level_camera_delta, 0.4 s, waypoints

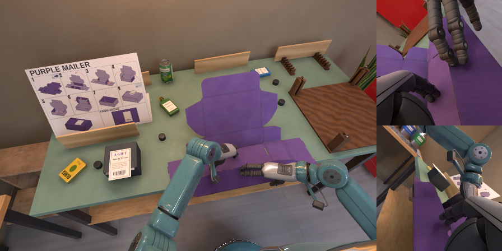R 222 677 259, -31 94 17, -91 -34 25, 96, tips 15 -12 123, 21 106 124, 4 106 126. L 110 701 337, -4 100 9, -86 1 -52, 92, tips 15 7 125, 21 -100 125, 4 -101 125. Base. Camera 1517, -3 81 59, 100 4 0

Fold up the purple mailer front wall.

R505500495506497498500t500500500i500500500m497495500 L500508496497501502499t500499500i500500501m503501501 B500500500
